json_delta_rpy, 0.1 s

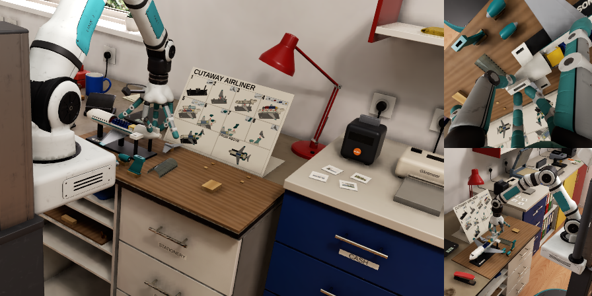R 563 166 129, 0 1 -100, 100 10 0, 25, tips 0 -20 146, 110 -35 132, 12 17 147, -12 16 147, -113 -37 129. Base. Camera -449 -786 661, 77 51 -39, 60 -79 13

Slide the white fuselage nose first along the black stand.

{"arm": {"grip": 0.10, "thumb": {"thumb_x": 0.0, "thumb_y": 1.3, "thumb_z": 0.0}, "middle": {"middle_x": -0.7, "middle_y": -0.9, "middle_z": -0.9}, "ring": {"ring_x": 1.7, "ring_y": -1.2, "ring_z": -0.9}}}
